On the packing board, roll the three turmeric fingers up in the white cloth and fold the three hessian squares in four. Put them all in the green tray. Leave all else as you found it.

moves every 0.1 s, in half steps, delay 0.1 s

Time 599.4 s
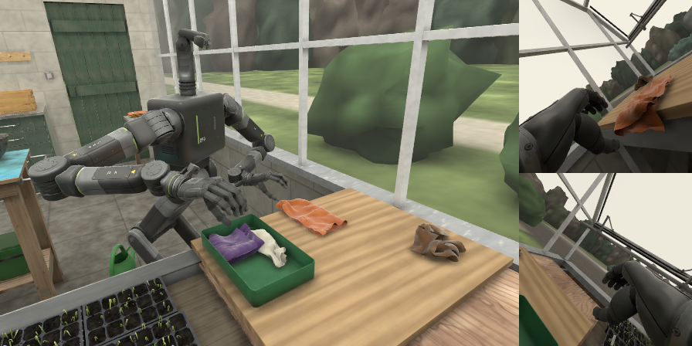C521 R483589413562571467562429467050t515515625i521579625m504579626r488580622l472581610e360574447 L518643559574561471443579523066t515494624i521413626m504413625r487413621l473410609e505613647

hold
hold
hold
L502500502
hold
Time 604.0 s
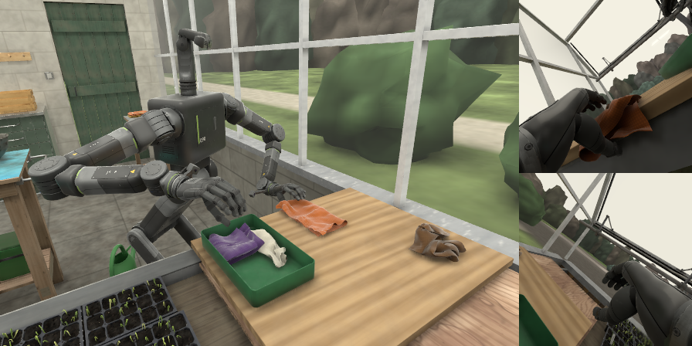C521 R482589413562571467562429466050t515515625i521579625m504579626r488580622l472581610e360574448 L533651543550550429471587540086t515504624i521402626m504403625r487402621l472402606e518601647

L500488502
L502488502
L502488502
L502488502
L500488502
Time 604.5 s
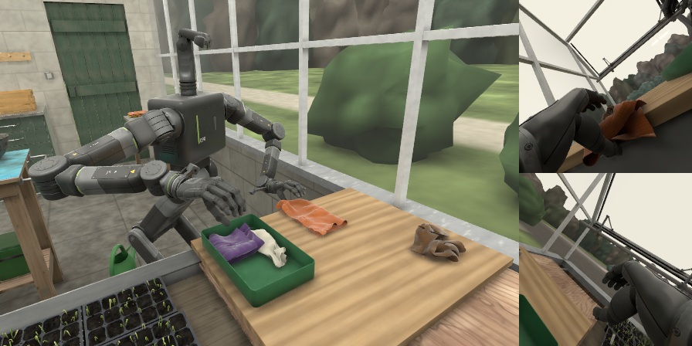C521 R482589413562571467562429466050t515515625i521579625m504579626r488580622l472581610e360574448 L533648543550550429471587540086t515504624i521402626m504403625r487402621l472402606e518599648

L500488502
L500488502
L500488502
L500488502
L502490502
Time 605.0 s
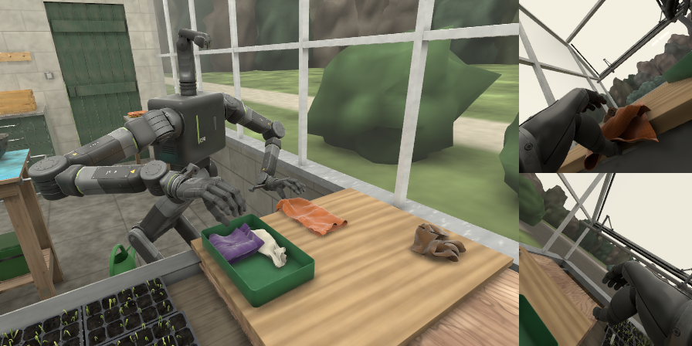C521 R482589413562571467562429466050t515515625i521579625m504579626r488580622l472581610e360574448 L533644543550550429471587540086t515504624i521402626m504403625r487402621l472402606e518597650

L502492502
L500494500
L500496500
hold
hold
L502502502t500497500i500502500m500504500r500504500l500501500
